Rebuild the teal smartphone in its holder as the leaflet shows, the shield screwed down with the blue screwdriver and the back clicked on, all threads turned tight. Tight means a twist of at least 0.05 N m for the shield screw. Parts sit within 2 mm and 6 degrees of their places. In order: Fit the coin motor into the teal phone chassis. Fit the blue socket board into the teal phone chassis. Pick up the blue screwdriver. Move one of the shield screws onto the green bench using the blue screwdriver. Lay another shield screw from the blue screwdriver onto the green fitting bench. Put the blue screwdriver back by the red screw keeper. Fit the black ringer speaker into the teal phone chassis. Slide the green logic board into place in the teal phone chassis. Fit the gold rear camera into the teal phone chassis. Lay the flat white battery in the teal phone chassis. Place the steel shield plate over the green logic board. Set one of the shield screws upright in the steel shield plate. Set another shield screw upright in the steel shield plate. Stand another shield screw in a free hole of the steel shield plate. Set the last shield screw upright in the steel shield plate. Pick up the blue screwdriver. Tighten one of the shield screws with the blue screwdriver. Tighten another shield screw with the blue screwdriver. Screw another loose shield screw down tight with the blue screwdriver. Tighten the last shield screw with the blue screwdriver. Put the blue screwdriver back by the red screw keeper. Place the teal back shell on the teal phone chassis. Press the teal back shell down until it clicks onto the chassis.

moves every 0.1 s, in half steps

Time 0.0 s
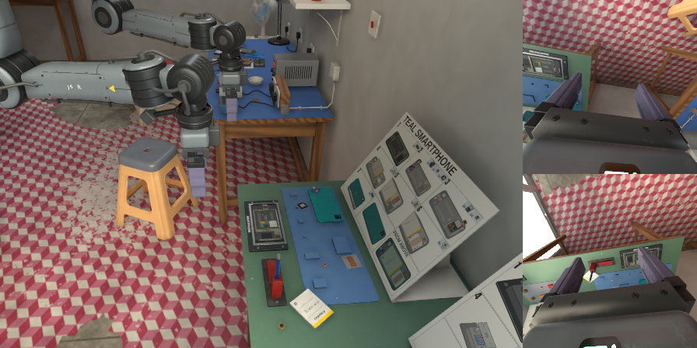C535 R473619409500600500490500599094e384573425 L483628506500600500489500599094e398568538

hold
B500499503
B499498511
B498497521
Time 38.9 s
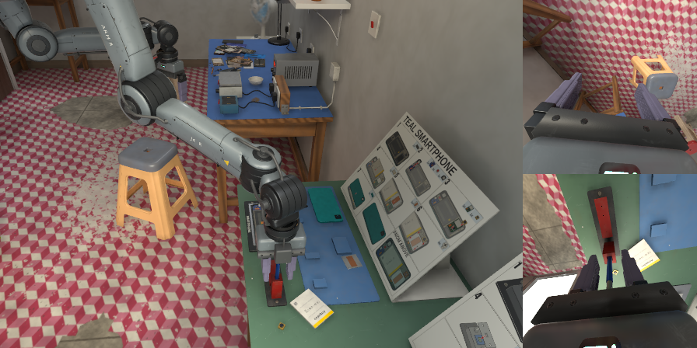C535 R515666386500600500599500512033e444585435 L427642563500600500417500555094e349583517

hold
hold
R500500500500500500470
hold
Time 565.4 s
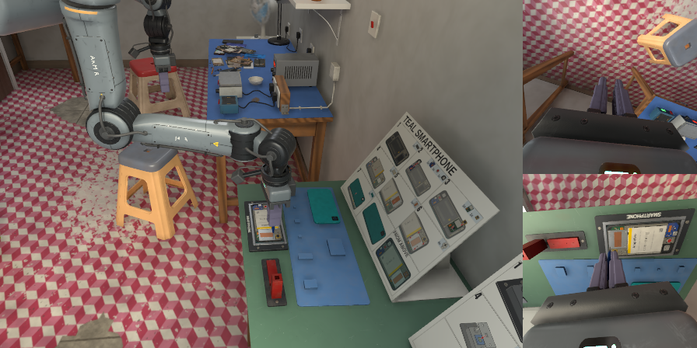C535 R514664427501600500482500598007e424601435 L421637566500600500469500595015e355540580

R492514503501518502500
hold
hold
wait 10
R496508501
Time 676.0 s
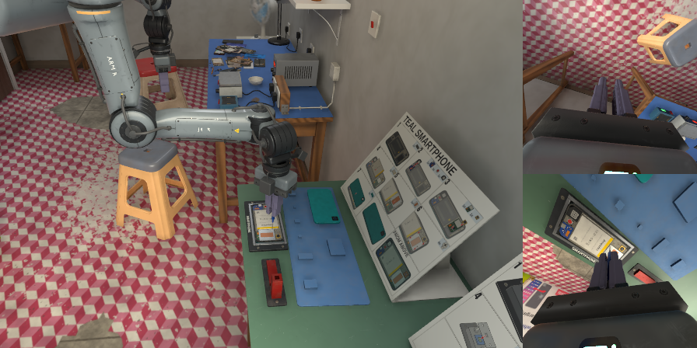C535 R514664436500600500575500434007e434601437 L420637566500600500469500595015e355540580

R496510499500604500500e496498512
R496510499498604501500e498498511
R496510499499602503500e501498510
R496510499501590502500e499500511
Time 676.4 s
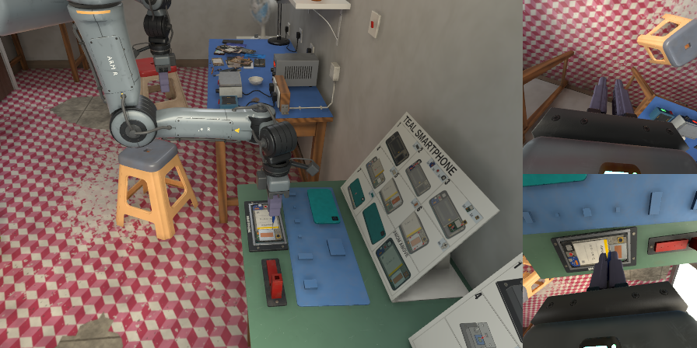C535 R514664436500600500506500400007e434601438 L420637566500600500469500595015e355540580

R494510500500574500500e498500513
R494510500500552500500e498500513
R494510500501534502500e498500511
R494510500501518502500e497500510
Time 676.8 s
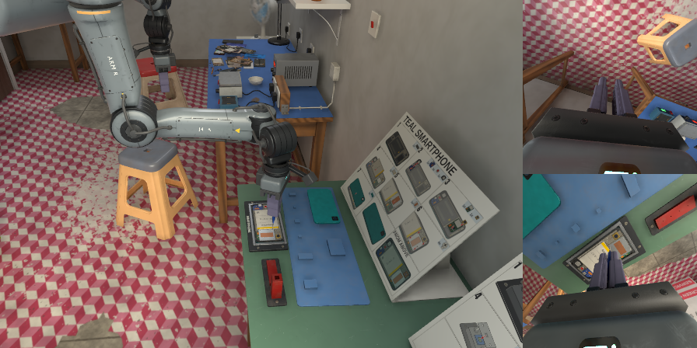C535 R514664435500600500465500406007e434601438 L420637566500600500469500595015e355540580

hold
hold
R496506501
R498502501
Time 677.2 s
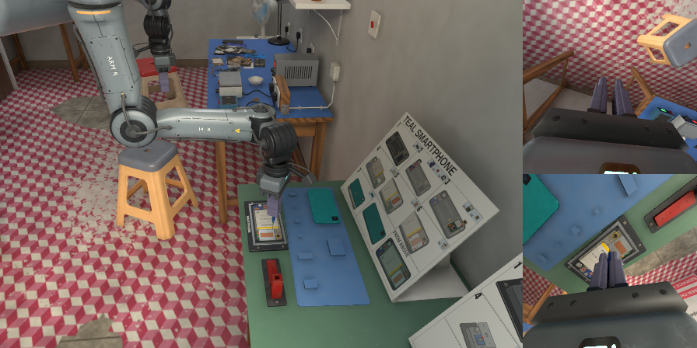C535 R514664435500600500463500407007e434601438 L420637566500600500469500595015e355540580

R500498500
R500496500500498500500
R500496500500488500500
R501498502500476500500
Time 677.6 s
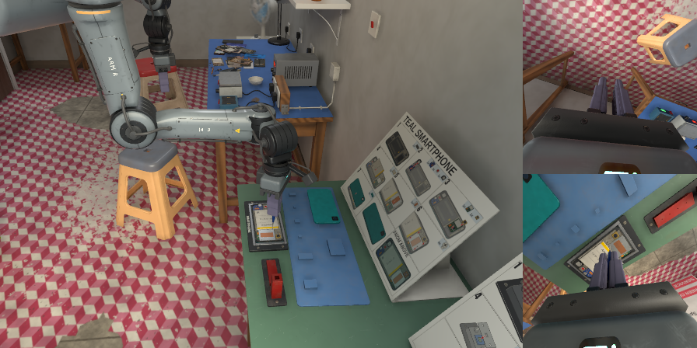C535 R514663435500600500466500406007e435601436 L420637566500600500469500595015e354540580

R500498500500460500500
R500500500500446500500
R500502500502432499500
R501500502502418499500
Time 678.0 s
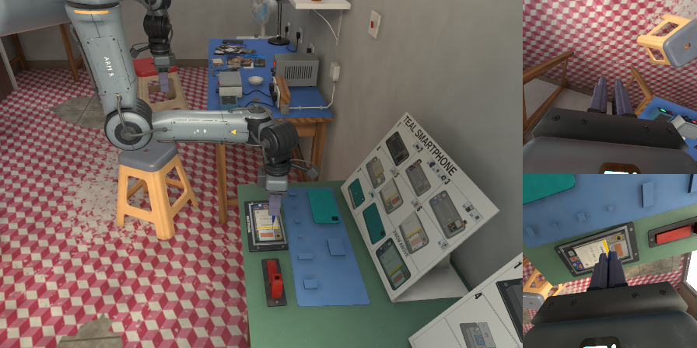C535 R514663435500600500506500400007e432601435 L420637566500600500469500595015e355540580

R501498502499408498500
R498500501500402500500
R498500501500400500500
R500500500502400499500
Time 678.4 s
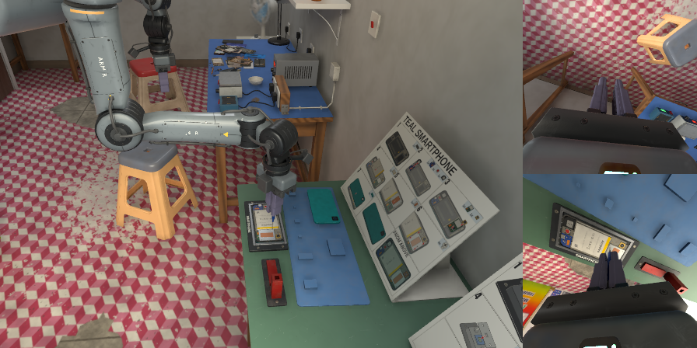C535 R514663436500600500572500431007e428601434 L420637566500600500469500595015e355540580

R498500501502398499500
R498500501500398500500
R498500501500398500500
R500500500502400499500
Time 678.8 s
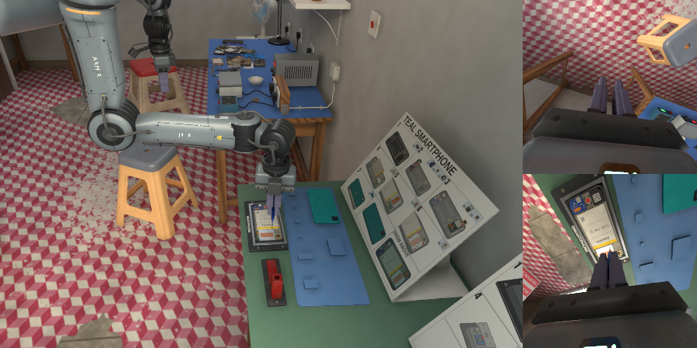C535 R514663436500600500600500503007e424601434 L420637566500600500469500595015e355540580

R500500500502400499500
R499500498500398500500
R499500498500398500500
R499500498500398500500
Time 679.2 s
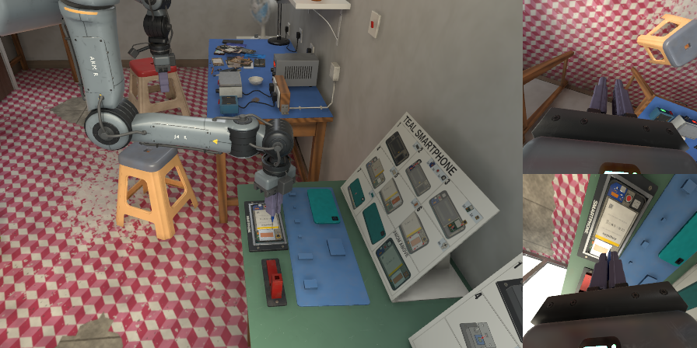C535 R513663436500600500569500573007e423601435 L420637566500600500469500595015e355540580

R500500500500398500500
R500500500500398500500
R500500500500398500500
R499500498500400500500
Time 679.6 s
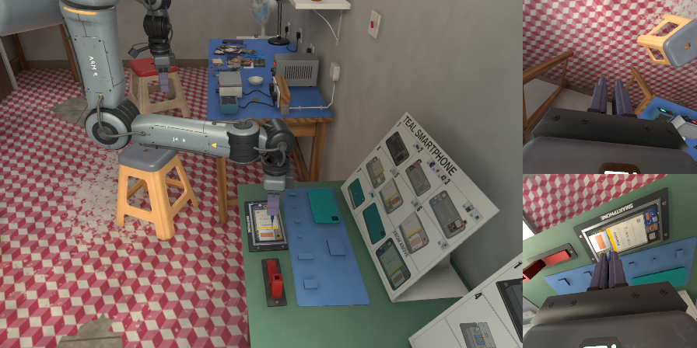C535 R513663435500600500497500600007e424601435 L420637566500600500469500595015e355540580

R501500497502400499500
R502500499500398500500
R502500499500398500500e527500497
R502500499501398502500
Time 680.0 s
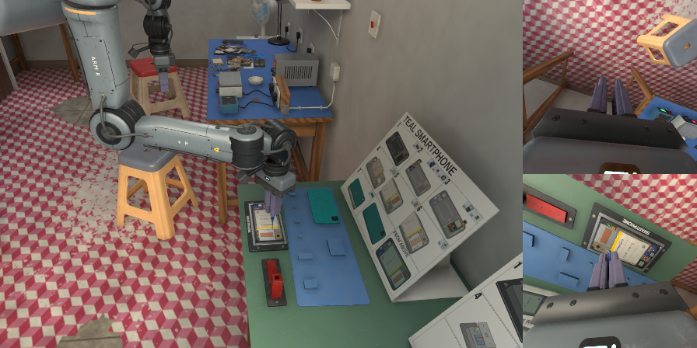C535 R513663435500600500427500568007e427601435 L420637566500600500469500595015e355540580

R502500499501398502500
R500500500500400500500
R500500500500400500500
R502500499500398500500e518500498
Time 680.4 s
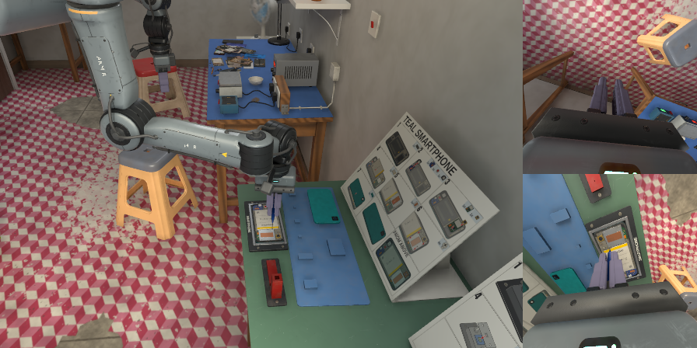C535 R514663435500600500400500497007e433601434 L420637566500600500469500595015e355540580

R503500501500398500500e507500502
R501500502500400500500e503500501
R501500502500398500500e500498500
R500500500500398500500e498500501
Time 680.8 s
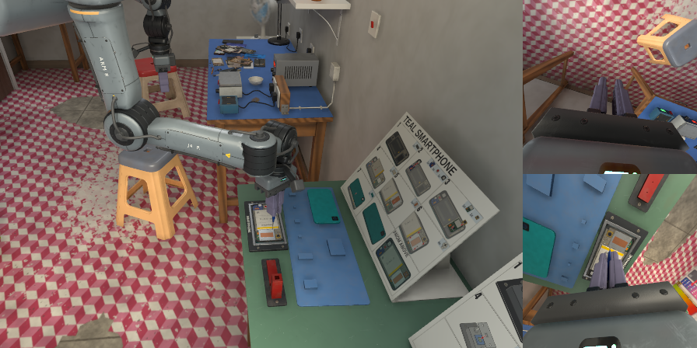C535 R514663435500600500432500427007e434601434 L420637566500600500469500595015e354540580

R498500501500398500500e500500500
R500500500500398500500e500500500
R503500501500398500500e502500499
R501500502500400500500e500500500
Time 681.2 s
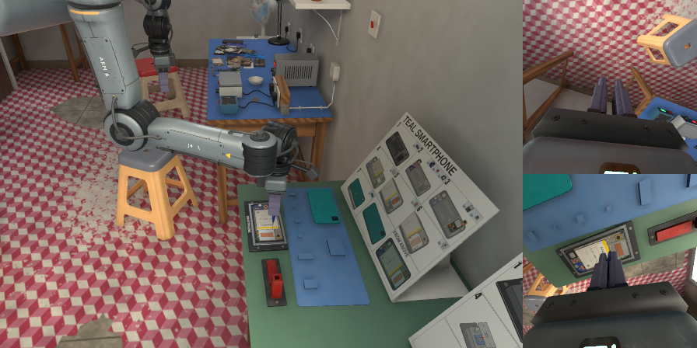C535 R514663435500600500503500400007e434601434 L420637566500600500469500595015e355540580

R498500501500412500500
R498500501500428500500e506498498
R500500500500448500500
R499500503500466500500
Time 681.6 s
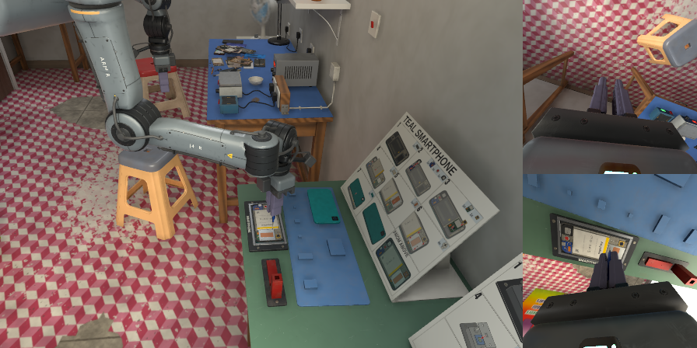C535 R514663436500600500556500417007e435601434 L420637566500600500469500595015e355540580

R500500500500484500500e499500503
hold
hold
R500500500500500500500
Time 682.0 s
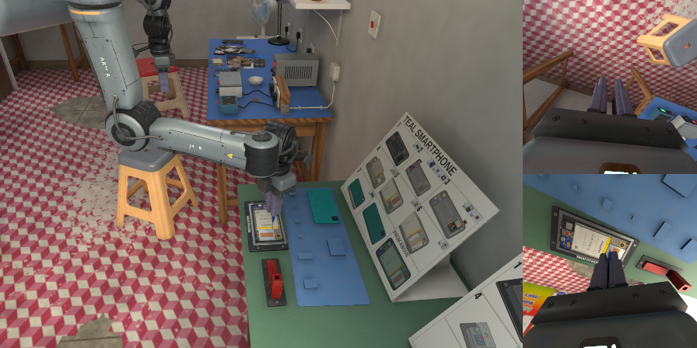C535 R514663436500600500561500421007e435601434 L420637566500600500469500595015e355540580

hold
hold
R500502500
R502504499
R502504499
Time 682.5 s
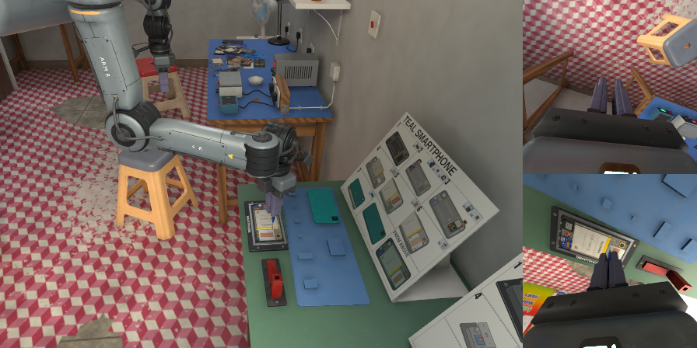C535 R514664436500600500562500421007e435601433 L420637566500600500469500595015e355540580

R500502500
hold
R498504501
R496504501500502500500
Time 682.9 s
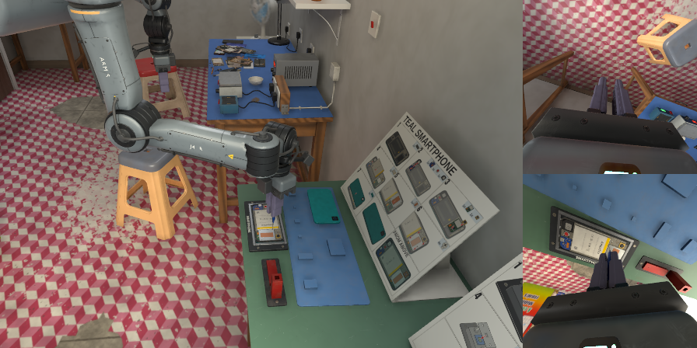C535 R514664436500600500562500421007e435601433 L420637566500600500469500595015e354540580

R496506499500512500500
R496508499500524500500
R496508499501540502500
R496508499501556502500
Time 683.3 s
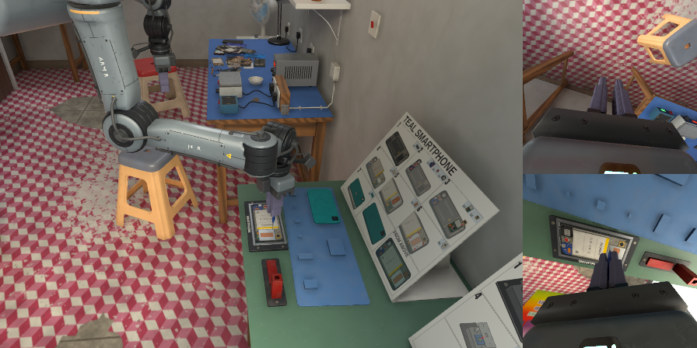C535 R514664436500600500546500411007e434601433 L420637566500600500469500595015e355540580

R496508499500570500500
R496508499500582500500
R496508499501594502500
R496508499501600502500
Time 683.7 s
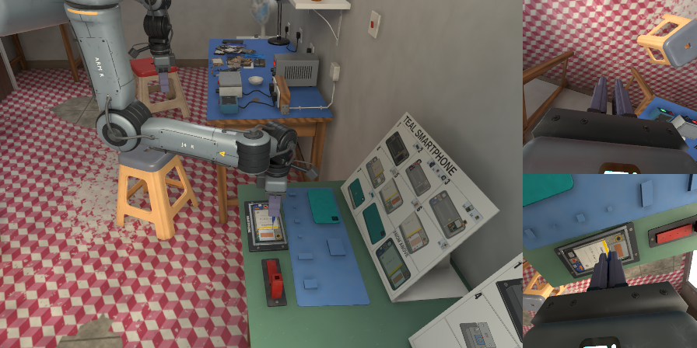C535 R514664435500600500487500401007e430601434 L420637566500600500469500595015e355540580

R496508499500602500500
R496508499502604499500
R496508501502604499500
R496508501500604500500
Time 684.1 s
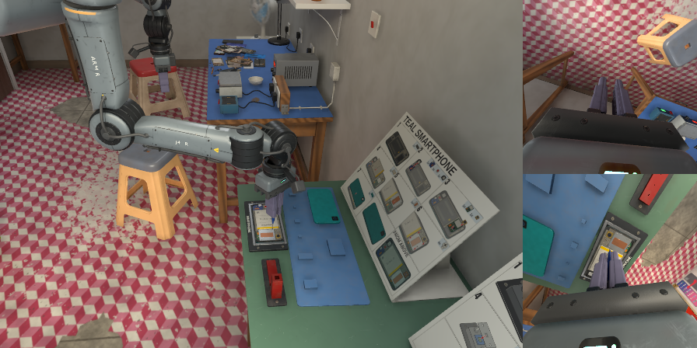C535 R514664435500600500421500439007e426601435 L420637566500600500469500595015e355540580

R496508501500604500500
R496508501502604499500
R496508501502604499500
R496508501502604499500
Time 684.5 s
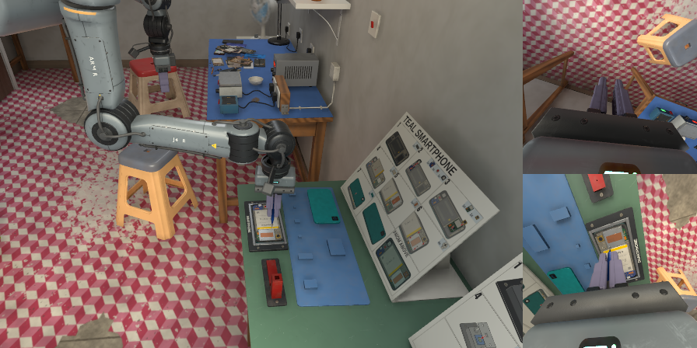C535 R513664435500600499401500513007e423601435 L420637566500600500469500595015e355540580

R496508501502604499500
R498508501500604500500
R498508501500604500500
R498508501502604499500
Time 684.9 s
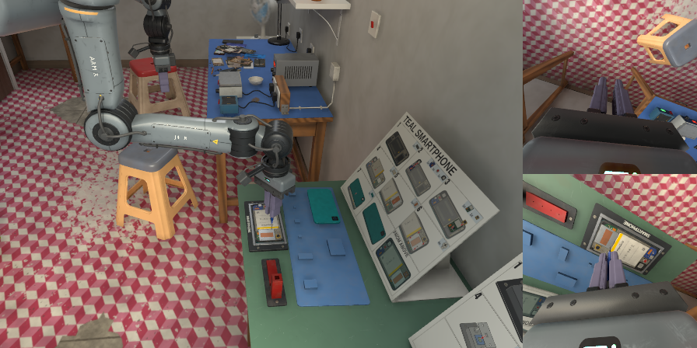C535 R513664435499600499439500579007e423601434 L420637566500600500469500595015e355540580

R498508501502604499500
R498508501500604500500
R498508501500604500500
R498508501499604498500e518500511
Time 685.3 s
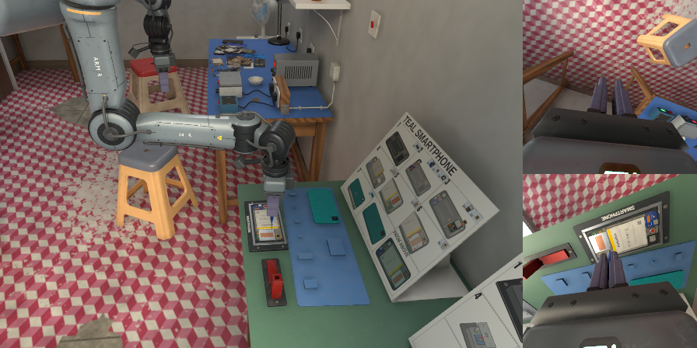C535 R513664436499600500513500599007e425601435 L420637566500600500469500595015e355540580

R498508501499604498500
R498508501500604500500
R498508501500604500500
R498508501500604500500
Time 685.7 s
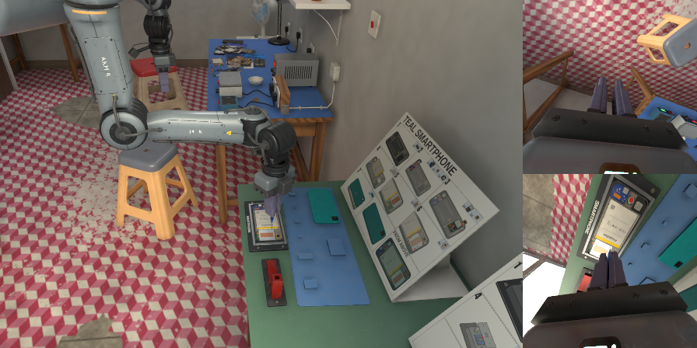C535 R513664436500600500580500561007e430601436 L420637566500600500469500595015e355540580

R497508499500604500500
R497508499500604500500e514498523
R497508499500604500500e501500516
R497508499500604500500e498500513
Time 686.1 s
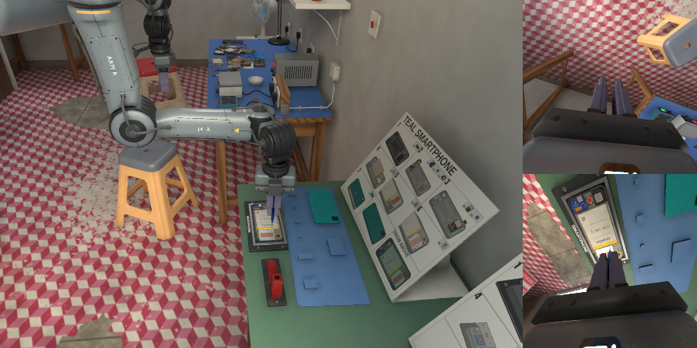C535 R514664436500600501599500486007e434601438 L420637566500600500469500595015e355540580

R497508499498604501500e499500511
R497508499498604501500e499500509
R497508499500604500500e498500507
R497508497500604500500e499500509
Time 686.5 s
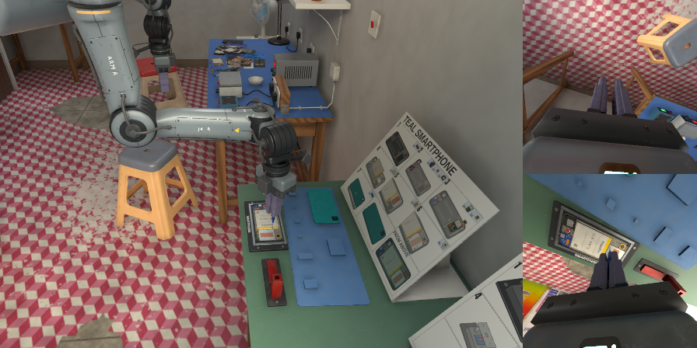C535 R514664436500600500560500420007e434601438 L420637566500600500469500595015e355540580

R497508497500604500500e499500509
R496508499499602503500e498500507
R496508499499590503500e503500508
R496508499500574500500e501500510
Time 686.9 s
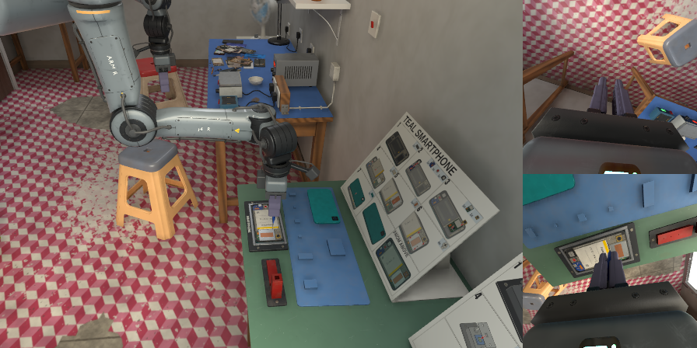C535 R514664435500600500491500400007e434600438 L420637566500600500469500595015e355540580

R496508499500552500500e501502508
R496508499501534502500e499500511
R496508499501518502500e499498509
hold
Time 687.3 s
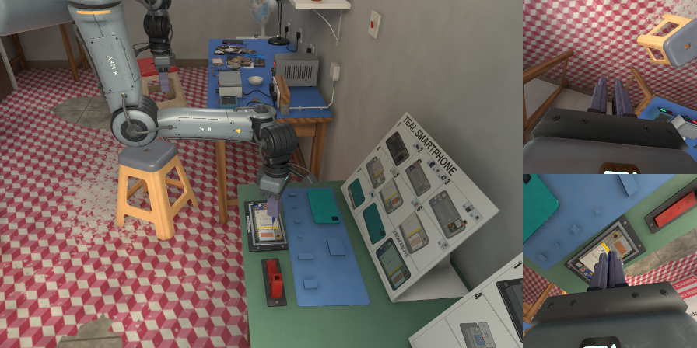C535 R514664435500600501463501407007e435601438 L420637566500600500469500595015e355540580

hold
hold
R498504501
R498500501
R500498500
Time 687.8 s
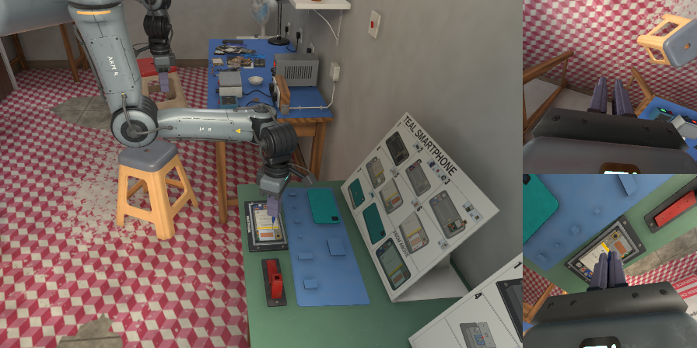C535 R514664435500600500463500407007e435601438 L420637566500600500469500595015e355540580

R501496502
R503496501500490500500
R500498500500476500500
R500498500500460500500
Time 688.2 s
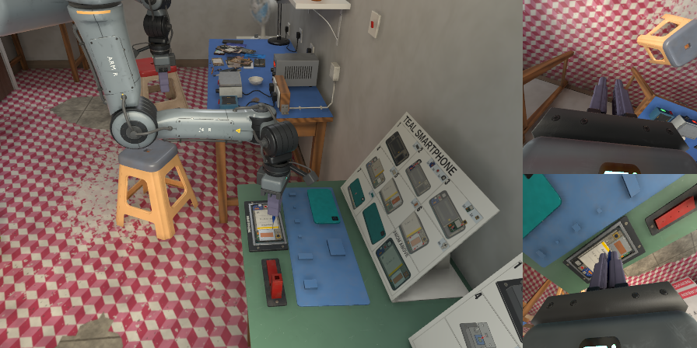C535 R514663435500600500471500404007e435601436 L420637566500600500469500595015e355540580

R500500500500444500500
R501500502500430500500
R499500503499420498500
R498500501501410497500
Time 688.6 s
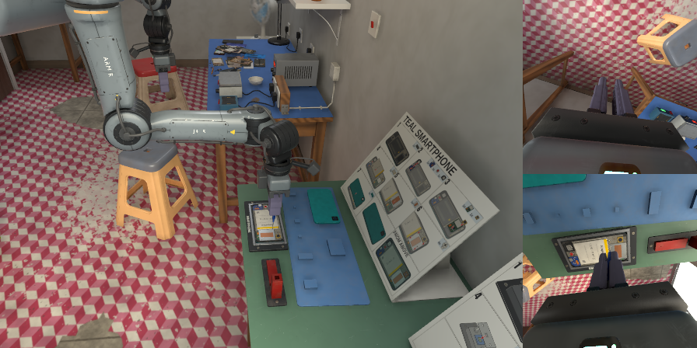C535 R514663436500600500523500403007e431601435 L420637566500600500469500595015e355540580

R498500501502402499500
R500500500500398500500
R500500500500398500500
R498500501500398500500
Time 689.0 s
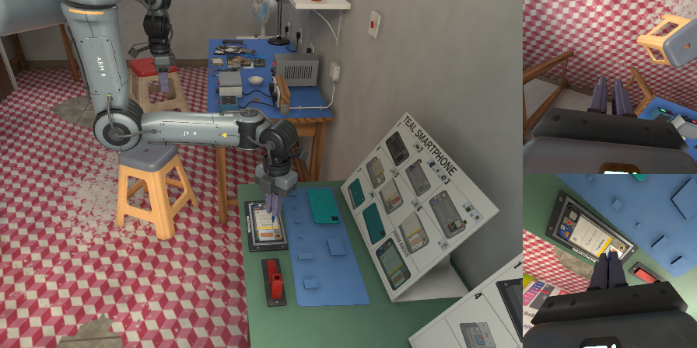C535 R514663436500600500585500447007e427601434 L420637566500600500469500595015e355540580

R498500501500398500500
R500500500502400499500
R500500500502400499500
R498500501500398500500
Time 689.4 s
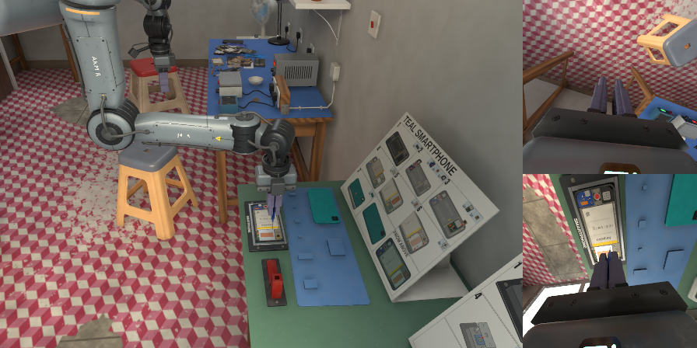C535 R514663436500600500598500522007e424601435 L420637566500600500469500595015e355540580

R497500499500398500500
R499500498500400500500
R500500500500400500500
R499500498500398500500
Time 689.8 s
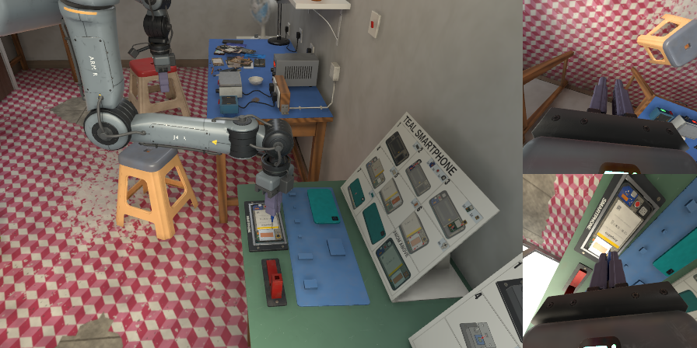C535 R513663436500600500554500584007e423601435 L420637566500600500469500595015e355540580

R499500498500398500500
R502500499500398500500
R502500499501398502500
R502500499501398502500e521500506
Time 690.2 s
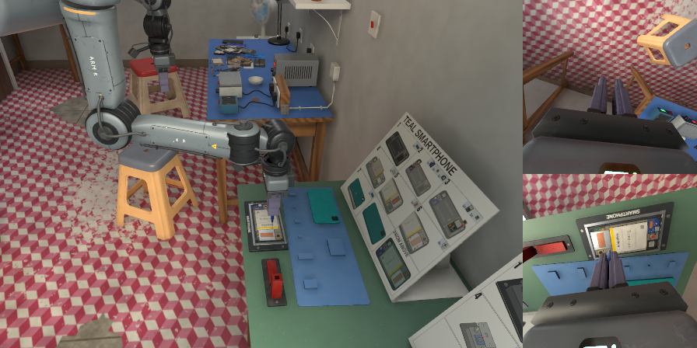C535 R513663435500600500478500597007e425601435 L420637566500600500469500595015e355540580

R501500497502400499500
R501500497502400499500
R500500500500398500500
R500500500500398500500
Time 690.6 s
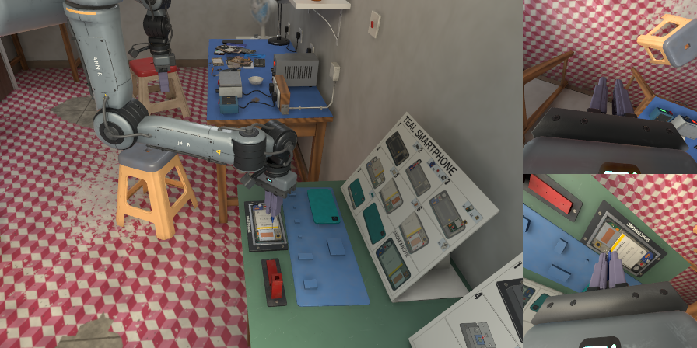C535 R514663435500600500415500553007e429601436 L420637566500600500469500595015e355540580

R502500499500398500500
R503500501500398500500
R503500501500398500500
R501500502500400500500e513500500
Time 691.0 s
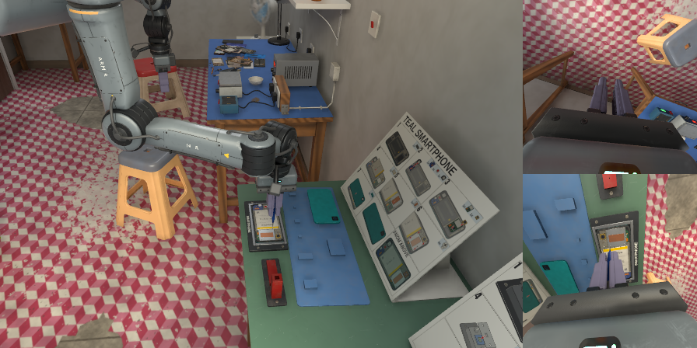C535 R514663435500600500403500477007e434601434 L420637566500600500469500595015e355540580

R500500500500400500500e501500504
R499500503500398500500e499500503
R502498499500398500500e499498498
R502500499500398500500e499500498
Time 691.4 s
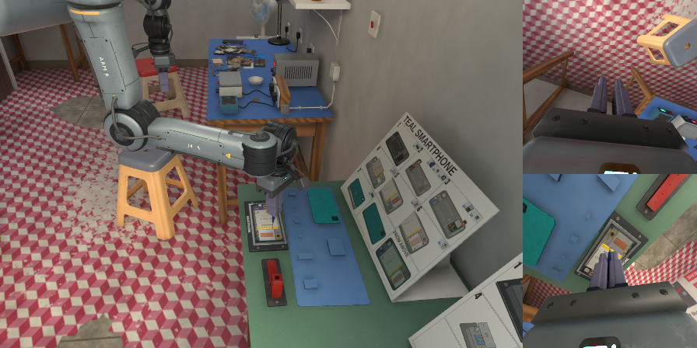C535 R514663435500600500447500415007e434601434 L420637566500600500469500595015e354540580

R501500502500398500500e500500500
R499500503500398500500e498500501
R501500502500400500500e500500500
R500500500500412500500
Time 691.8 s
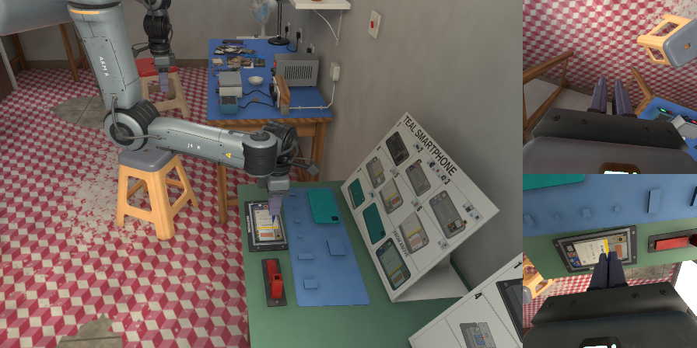C535 R514663436500600500522500402007e434601434 L420637566500600500469500595015e355540580

R500500500500428500500e508500497
R500500500500448500500
R496500501500466500500
R500500500500484500500
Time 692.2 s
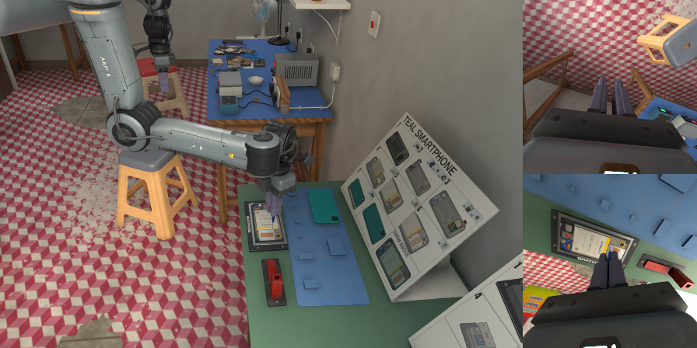C535 R514663436500600500560500420007e436601433 L420637566500600500469500595015e355540580

hold
hold
hold
R498502501
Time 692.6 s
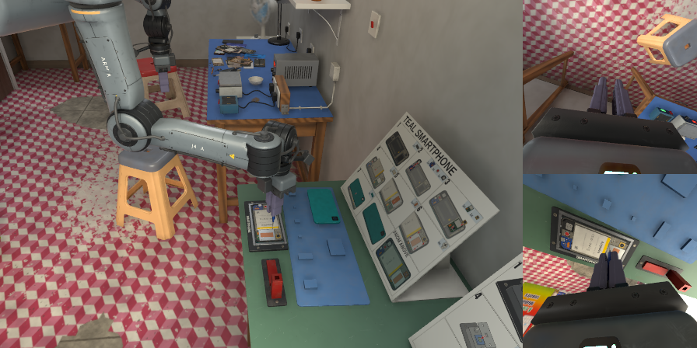C535 R514663436500600500561500421007e436601433 L420637566500600500469500595015e355540580

hold
R500502500
R502502499
R499502498
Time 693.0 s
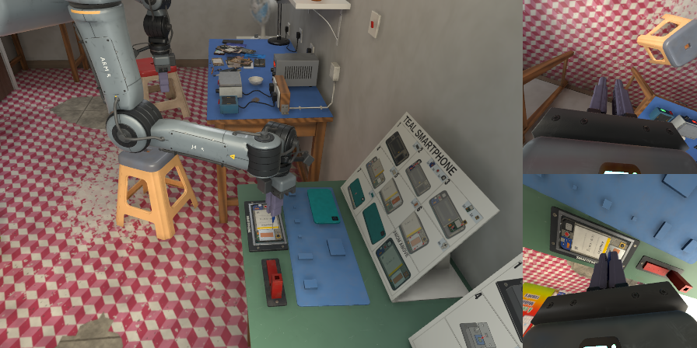C535 R514664436500600500561500421007e436601432 L420637566500600500469500595015e355540580

hold
R498504501
R496508501
R494510502500510500500
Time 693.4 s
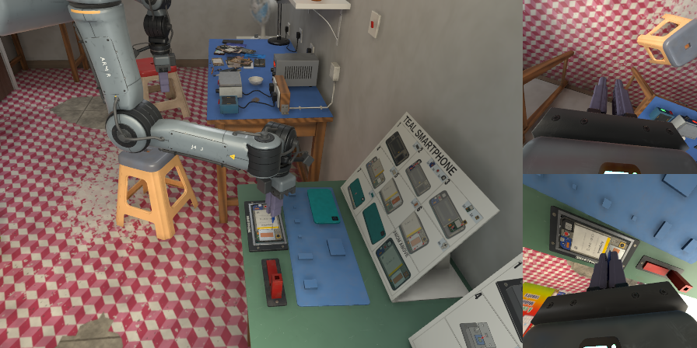C535 R514664436500600499560500420007e436600432 L420637566500600500469500595015e355540580

R494512500502524499500
R494512500502540499500
R494512500500556500500
R494512500501570502500
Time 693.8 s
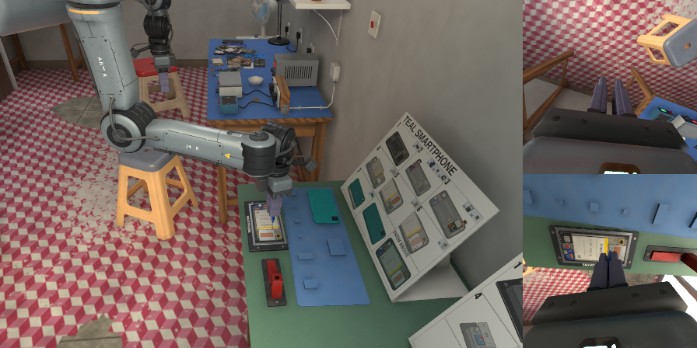C535 R514664436501600500529500404007e433601432 L420637566500600500469500595015e355540580

R494512500501582502500
R494512500501592502500
R494512500500598500500
R494512500500600500500
